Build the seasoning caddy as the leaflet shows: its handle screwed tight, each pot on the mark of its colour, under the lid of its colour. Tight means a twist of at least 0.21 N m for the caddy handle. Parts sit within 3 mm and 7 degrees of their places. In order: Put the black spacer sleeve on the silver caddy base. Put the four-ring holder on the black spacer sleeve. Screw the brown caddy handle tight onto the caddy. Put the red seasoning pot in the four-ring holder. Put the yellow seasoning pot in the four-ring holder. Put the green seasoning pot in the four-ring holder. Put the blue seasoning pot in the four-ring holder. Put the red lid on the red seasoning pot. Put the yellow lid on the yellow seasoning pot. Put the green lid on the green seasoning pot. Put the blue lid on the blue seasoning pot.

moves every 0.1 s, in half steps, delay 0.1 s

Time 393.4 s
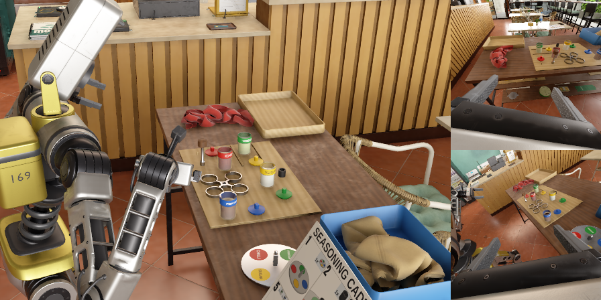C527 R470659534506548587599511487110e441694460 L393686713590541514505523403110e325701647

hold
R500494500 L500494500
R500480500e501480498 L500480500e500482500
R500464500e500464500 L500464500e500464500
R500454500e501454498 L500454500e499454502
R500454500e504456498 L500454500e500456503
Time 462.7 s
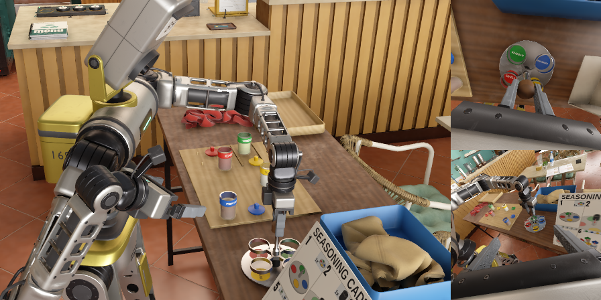C527 R479646485555548568573511433110e412681442 L535708545499600501489501401031e518645614

L498500499500568500500
L500500500500526500500
hold
hold
hold
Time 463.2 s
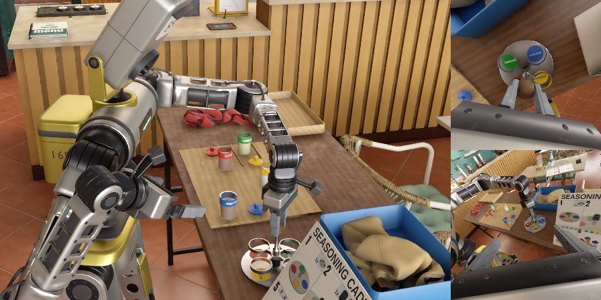C527 R479646484555548568573512433110e412681442 L535708545499600501452500413031e518645614

L500500500500532500500
L500500500499556502500
L498500499500542500500
L500500500500518500500
hold
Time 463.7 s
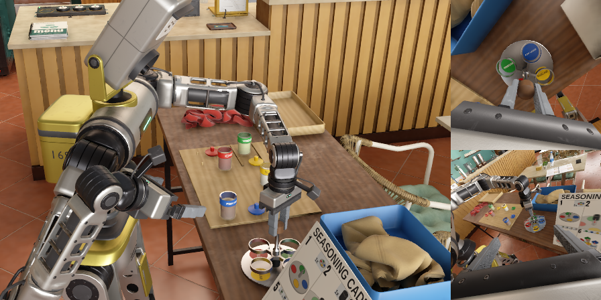C527 R479646485555548568573512433110e412681442 L535708544499600501430500428031e518645614

hold
hold
L500500500500500500514
hold
hold
hold
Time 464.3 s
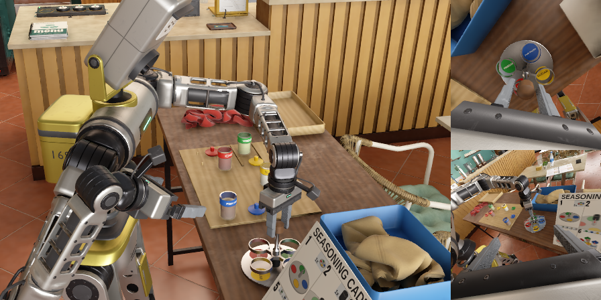C527 R479646484555548568573512433110e412681442 L535708544499600501430500429045e518645614

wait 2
L500490500
L500476500e502480497
L502454501
L501440506
L510440523498496499500
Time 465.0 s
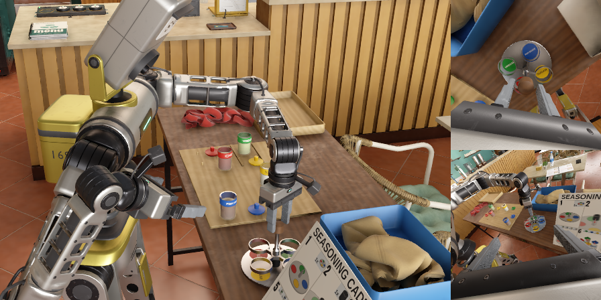C527 R479646484555548568573512433110e412681442 L535701545499600501430500429045e519640615

L519450543500490497504
L532466572497484495500
L539480595495480493504
L538492610493478492500e470492602
L531496615493476492500
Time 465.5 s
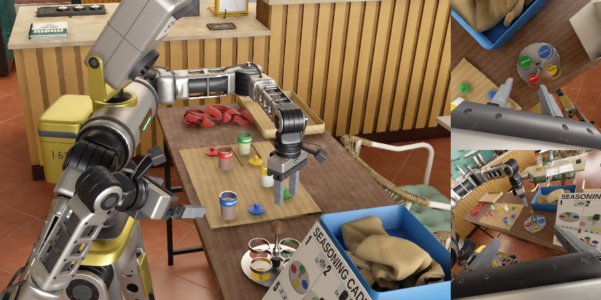C527 R479646484555548568573512433110e412681442 L542691563504600498440500420053e514636635

L517496616496476492500
L501498618497476490505
L484500620497476490500
L474500622497476490503
L472500621497476490500
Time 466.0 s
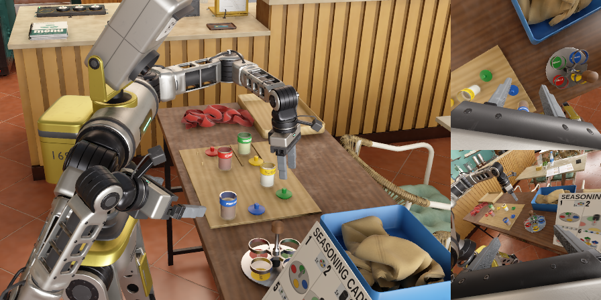C527 R479646484555548568573512433110e412681441 L543690595514599495460501409061e496637662

L471500620497476490503
L470498622497476490500
L470498622497476490503
L471500623497474490500
L471502620497476490503
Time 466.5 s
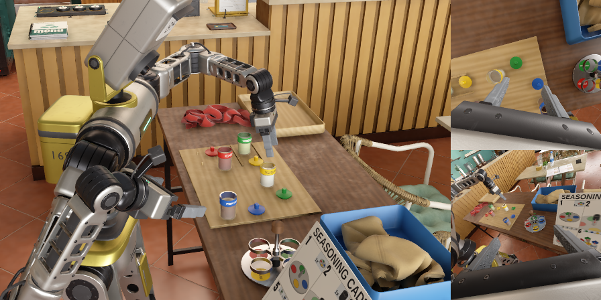C527 R479646484555548568573512433110e412681441 L535690628525597497482501402067e465638680

L466506616499476492500
L458514610499476492500
Re500498500 L444530599500476490500e385502503
L433542587502476488500e386504496
L426552577502474488500e389500486
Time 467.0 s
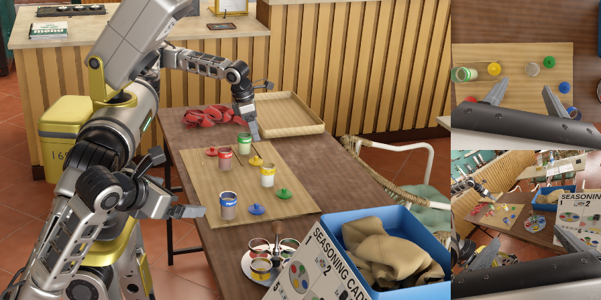C527 R479646484555548568573512433110e412681441 L523695658534594502505501400070e434638683

L421558570500476490500e396494476
L430556559502480491500e415494476
L444550548502484494500
L464536530501488496500
L481522518
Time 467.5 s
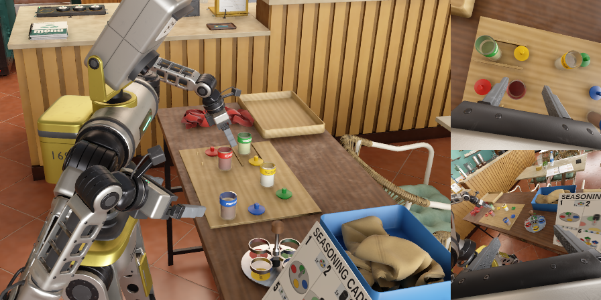C527 R479646484555548568573512433110e412681441 L505709674540591510524500403070e414636677

L492510507
hold
hold
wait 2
L500506500500498500500
L497514500498498499500
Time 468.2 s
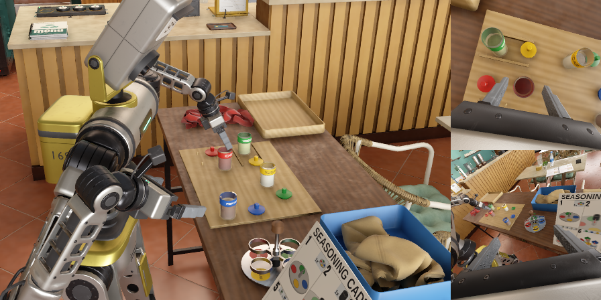C527 R479646484555548568573512433110e412681441 L503711675541591511525501403070e414636677

L497526500
L496536502e506510505
L497538500
L500530500
L500520500
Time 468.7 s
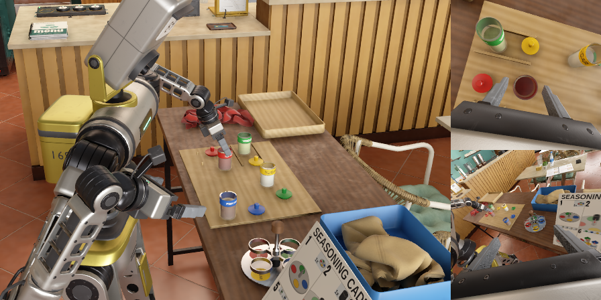C527 R479646484555548568573512433110e412681442 L502719675541591511526500403070e416638678

L500510500
hold
hold
L500500500500498500460
L500500500500498500460
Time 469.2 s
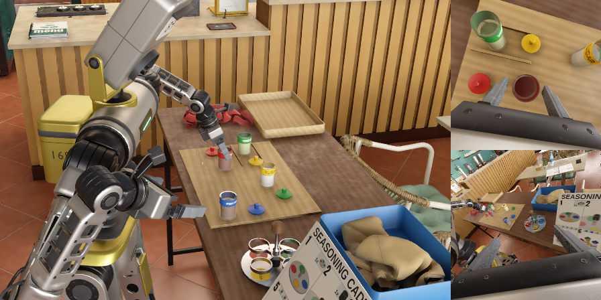C527 R479646484555548568573512433110e412681442 L502721675541591511526500403070e416638678

L500500500500500500460
L500500500500500500490
L500500500500500500490
L500500500500500500490
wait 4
L501490498
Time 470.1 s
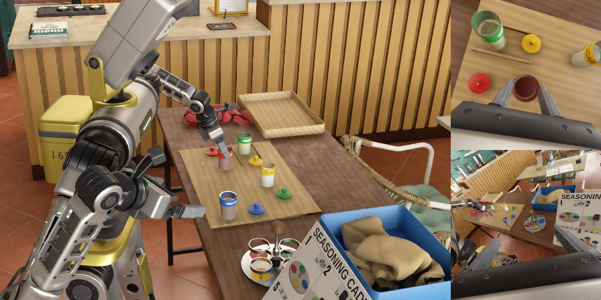C527 R479646484555548568573512433110e412681441 L502721675541591511527500404049e417638678

L502476497500502500500
L514454488e493500499
L529436477500504500500
L547424463500508500500
L560420451500512500500
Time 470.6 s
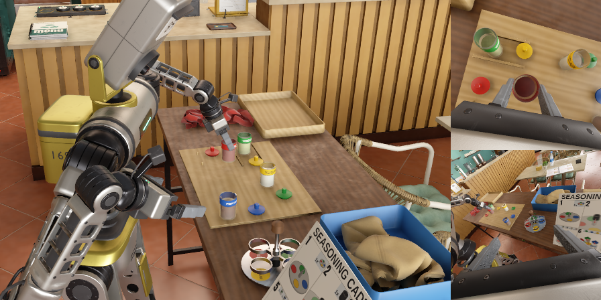C527 R479646484555548568573511433110e412681441 L508707671541591510523500403049e418637679

L569418442500512500500e563510520
L570420438500512500500e578510521
L564430429501512498500e584506516
L554448416501512498500
L541468400500514500500
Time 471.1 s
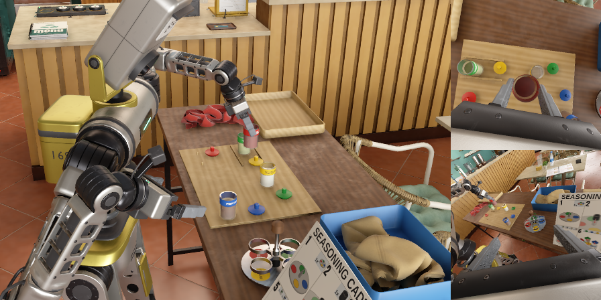C527 R479646485555548568573512433110e412681441 L526688652542591505512500401049e439638683

L531486387498514499500
L526496380498512499500
L524498376500512500500
L523500375500512500500
Re500498500 L523500375500514500500e621494454
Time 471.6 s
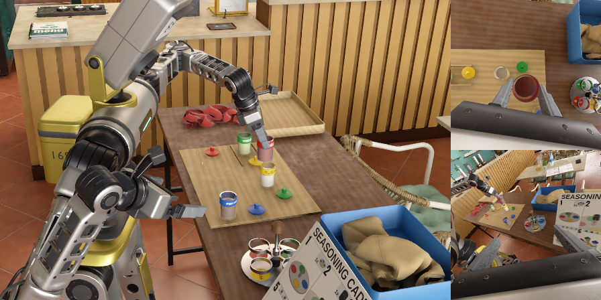C527 R479646484555548568573511433110e412681441 L533686619542591500500500400049e469638679

L522500377500514500500e620490439
L522500377498512499500e613494429
L515508379498512499500e602500420
L504516383500514500500e590506416
L488532390500514500500e575510419
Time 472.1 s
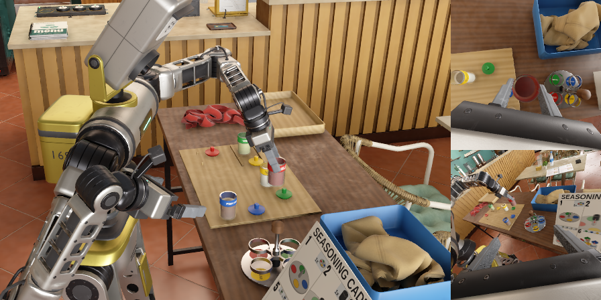C527 R479646484555548568573511433110e412681441 L538688586542591495488500401049e499637659

L473546396498512499500e561520421
L460558402498512499500
L455562408500514500500
L458560421500512500500
L466552437500508500500
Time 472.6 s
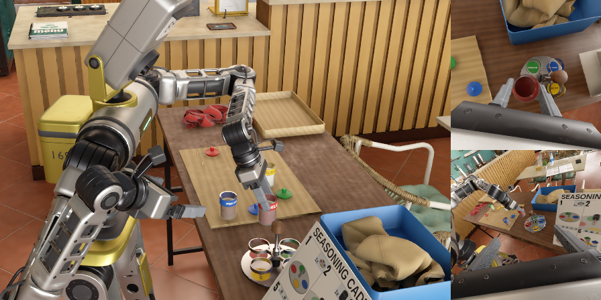C527 R479646484555548568573512433110e412681441 L528704560541591491477501403049e513645637

L478538460500506500500
L488524480
L495510493
hold
hold
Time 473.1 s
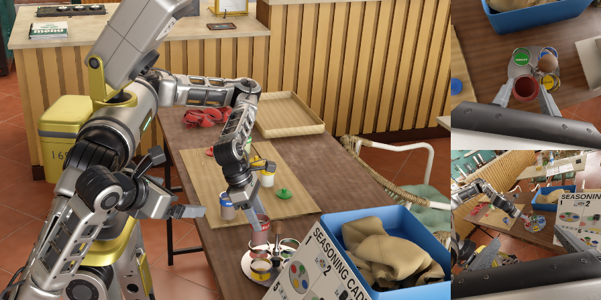C527 R479646484555548568573512433110e412681441 L525709554541591489474501403049e515649631

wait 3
L500500500
hold
hold
L500504500499500502500
L501510498
L503516500497500500500
L500518500
L499524502
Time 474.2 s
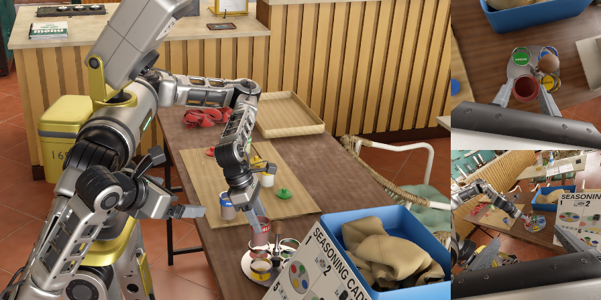C527 R479646484555548568573512433110e412681441 L525712554541591488474499403049e514651631

L500532500
L500534500
L500530500
L500520500
L500510500
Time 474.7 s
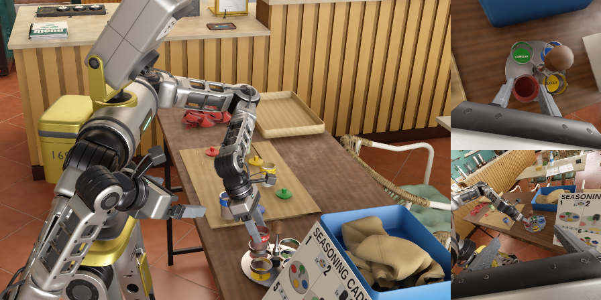C527 R479646484555548568573512433110e412681441 L525720554541591488474499403049e513655631

L500504500
hold
L500500500
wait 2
L500500500500500500514
L500500500500500500511
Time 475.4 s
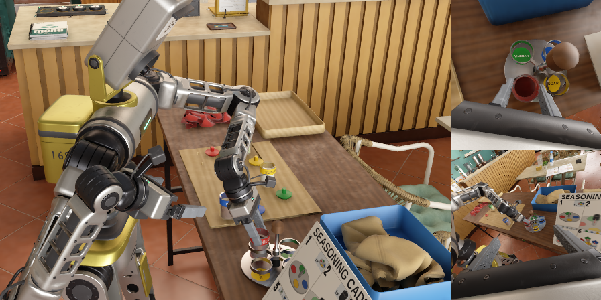C527 R479646484555548568573512433110e412681441 L525721554541591488474499403050e513656631

hold
hold
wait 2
L500490500
L502478501
L510462510500498500500
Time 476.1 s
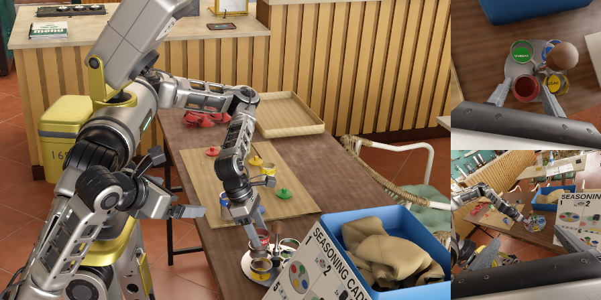C527 R479646484555548568573512433110e412681441 L525720554541591488474499403060e513654631

L521452522500496500505
L538448543500492500500
L552448560500490500500
L565452572502486501500
L569458580502484501500
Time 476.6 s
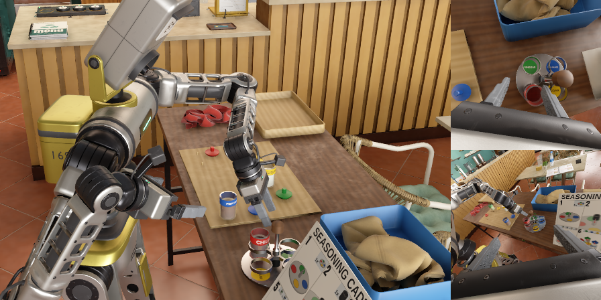C527 R479646484555548568573512433110e412681442 L535706565541591491480499402065e510645643

L563466588500484500500
L552474598500484500504
L536484605500484500500
L526494612500484500500
L517500616500484500500
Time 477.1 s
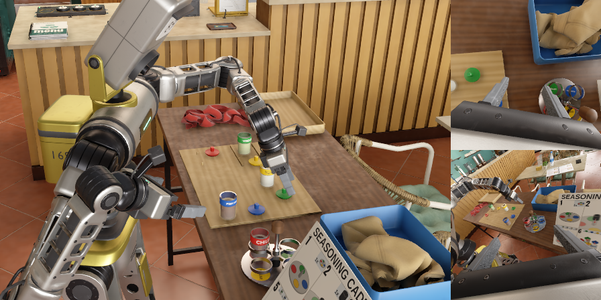C527 R479646484555548568573512433110e412681442 L549699592542591497495499400069e497641661

L516500618500484500500
L516500618503486500500
L513502618503486500500
L503506612500484500500
L488514605500484500500
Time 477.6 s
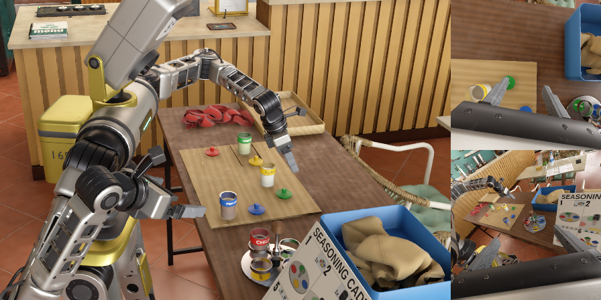C527 R479646484555548568573512433110e412681442 L553699624542591504510500400069e479640675

L466526593500484500500
L446534580500484500500
L440540562502486501500
L447538547503490500500
L465530528500494500500
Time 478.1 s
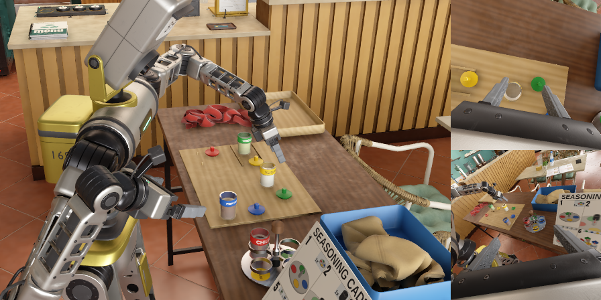C527 R479646485555548568573511433110e412681441 L541708646541591510523500403069e461640682

L480520515500496500500
hold
hold
L500500500
hold
hold
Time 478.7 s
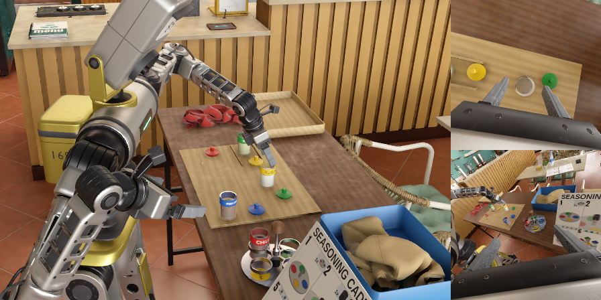C527 R479646484555548568573512433110e412681441 L537711649541591511526500403069e458640682

L500506500
L500514497
L500526497
L500534497
L498534499
L500528500
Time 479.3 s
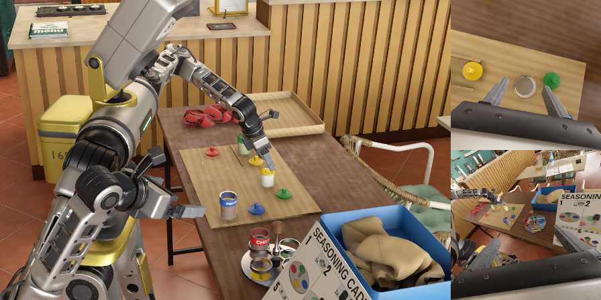C527 R479646484555548568573512433110e412681441 L537717648540591511526500403069e461641681

L500520500
L500510500
L500504500
hold
hold
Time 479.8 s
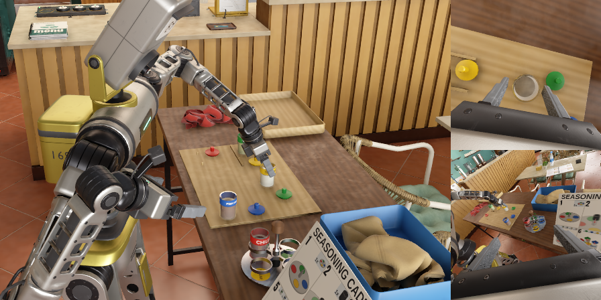C527 R479646484555548568573512433110e412681441 L537721648541591511526500403069e462641681

L500500500500500500460
L500500500500500500460
L500500500500500500460
L500500500500500500490
L500500500500500500490
L500500500500500500490
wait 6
L500488500
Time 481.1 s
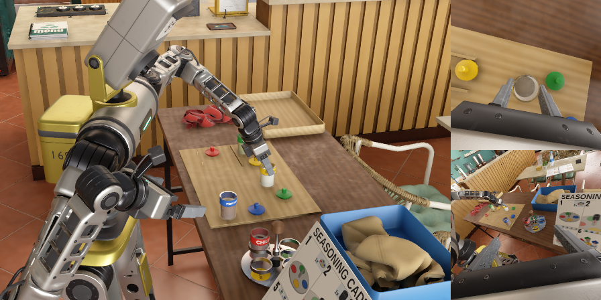C527 R479646484555548568573512433110e412681441 L537721648541591511526500403049e462641681

L501474498
L509452489
L520432478500502500500
L535416466500504500500
L543406455500506500500e540490491
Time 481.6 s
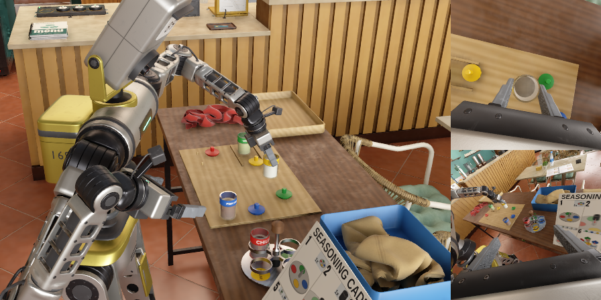C527 R479646485555548568573511433110e412681441 L541707644541591510524500403049e463640681

L547402451500506500500e552484486
L546404445501506498500e560482479
Re500500500 L540420434501506498500e564484474
L530438421500506500500e567484467
L514460406500506500500e570488461
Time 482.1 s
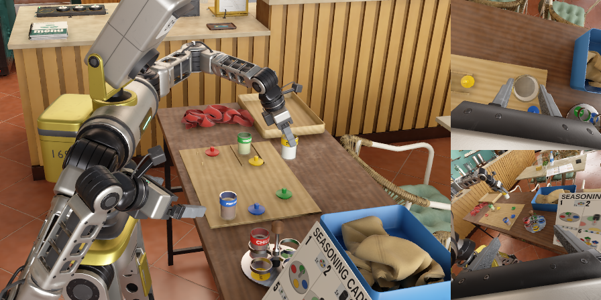C527 R479646485555548568573512433110e412681442 L552684627541591508519500402049e480636675

L500480390498506499500e569488455
L492492381498506499500
L489498379500508500500
L486500376500508500500
L485500378500506500500
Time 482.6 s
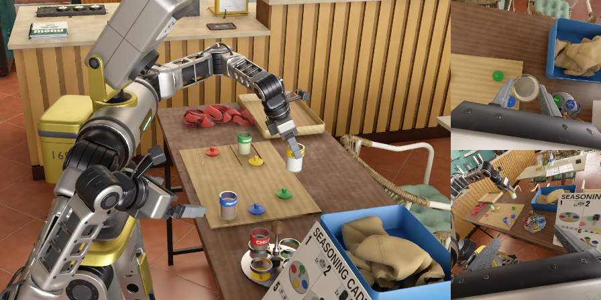C527 R479646484555548568573511433110e412681441 L550681595542591505512500401049e500634659

L486500379500506500500e564490413
L486500379498506499500e556486407
L478500380498506499500e549494403
L466500386500508500500e540498402
L451502392500508500500e531498407
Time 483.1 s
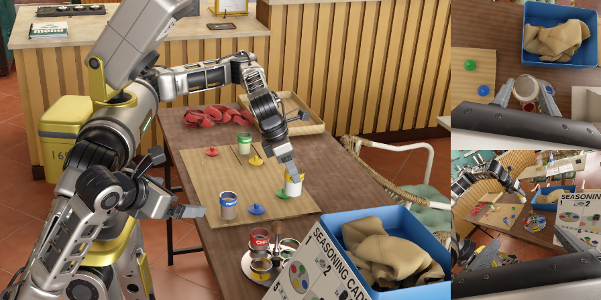C527 R479646484555548568573511433110e412681441 L545681562542591503506500400049e515632633

L440502399498506499500e522498408
L434506404498506499500
L435512412500506500500
L445530431500506500500
L460550450
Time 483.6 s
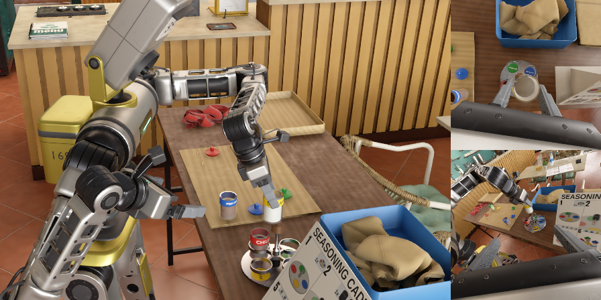C527 R479646484555548568573512433110e412681441 L528685538543590501501500400049e519633608

L478570473
L492584491
L498584499
L500572500
L500548500
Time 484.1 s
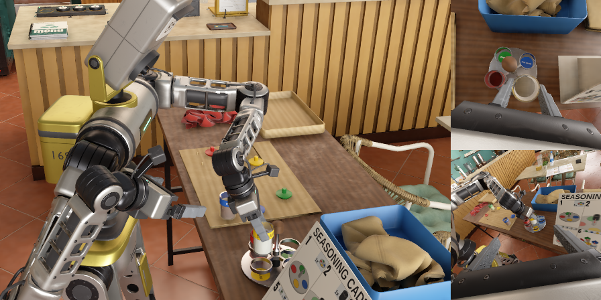C527 R479646484555548568573511433110e412681441 L526706534543590500501500400049e518644603

L499528502
L499512502
hold
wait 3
L500500500
hold
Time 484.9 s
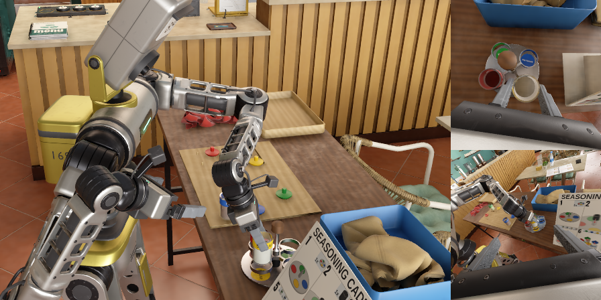C527 R479646484555548568573512433110e412681441 L526709534543590500501500400049e518646603

hold
L500506500
L500512500502500501500
L500514500
L499518502
L499526502
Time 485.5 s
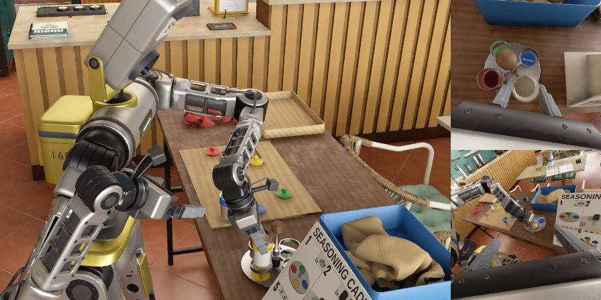C527 R479646484555548568573512433110e412681441 L526713534542591501500501400049e518648603

L499532502
L500532500
L500532500
L500522500
L500510500
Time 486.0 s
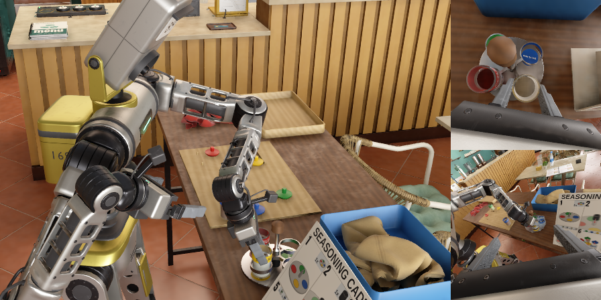C527 R479646484555548568573512433110e412681441 L526721534542591501501501400049e517653602

hold
hold
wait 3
L500502500499500502514
L500502500499500502511
hold
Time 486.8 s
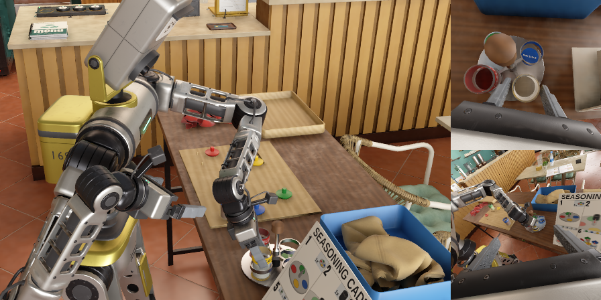C527 R479646484555548568573512433110e412681441 L526721534542591500501500400060e517653603

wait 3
L500488500
L500474500
L500456500
L500440500
L500428503
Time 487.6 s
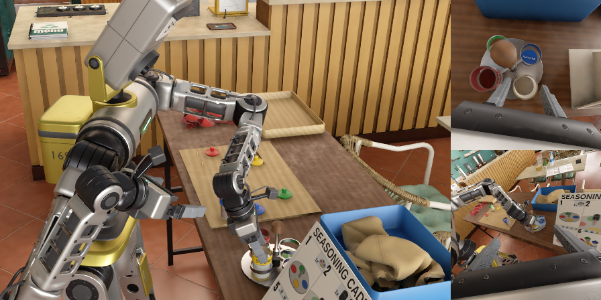C527 R479646484555548568573512433110e412681441 L526714534542591500501500400060e518648603

L504424508503498500500e505452507
L513436528502490501500e504456521
L526452551500482500505
L539472580500476500500
L548486600500470500500
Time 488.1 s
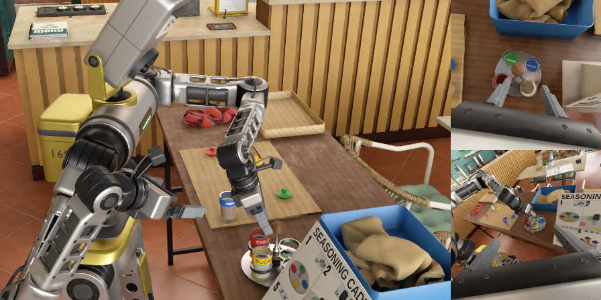C527 R479646484555548568573512433110e411681442 L529697542542591504510500400065e519639613

L551494612500464500500
L551496615501464498500
L543496616501464498500
L532496620500464500500
L518498622500464500500
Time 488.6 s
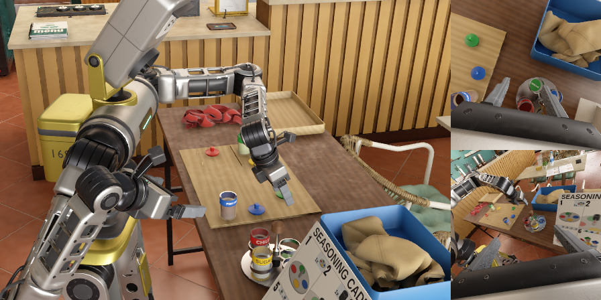C527 R479646484555548568573512433110e412681442 L542696574538591517541500409065e513638638

L508498624501464498500
L500500625503464500500
L496500627502464501504
L496500627500464500500
L496498627500464500500e436494567
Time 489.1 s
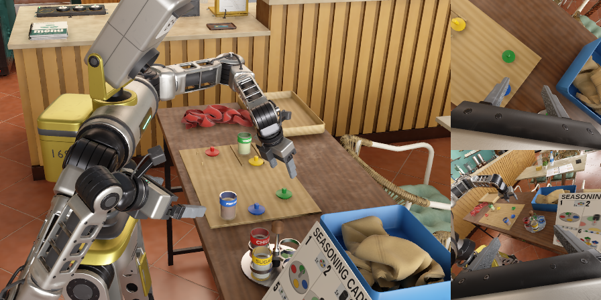C527 R479646484555548568573512433110e412681442 L543696608530591529570500428069e498638661

L497498626500464500500e437494560
L497498626501464498500e436498551
L494500626502464501500e437500544
L494500626502464501500e442500538
L496498624501464498500e445500530
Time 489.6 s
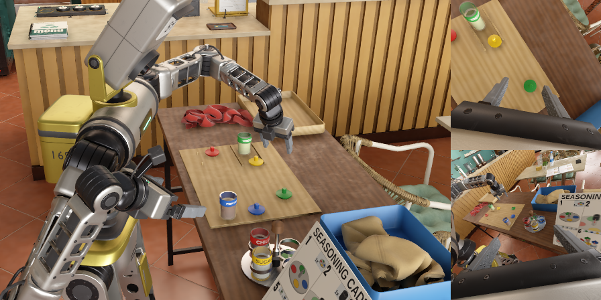C527 R479646484555548568573511433110e412681442 L542695643518591538590500456069e480637674

L496498624501464498500
L490502622500464500500
L482508619500464500500
L467518612501464498500
L454528606503464500500
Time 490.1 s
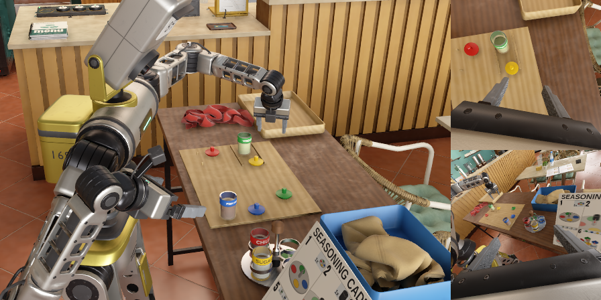C527 R479646484555548568573512433110e412681442 L538696676505591542599500489069e467638680

L441536599502464501500
L436540593500464500500
L441538581501470498500
L452536564501476498500
L469528542500484500500
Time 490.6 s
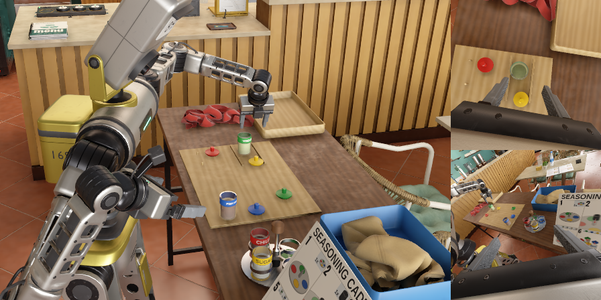C527 R479646485555548568573512433110e412681442 L523706701492590542598500520069e457639682

L485518522500492500500
L495508506
hold
L500500500
hold
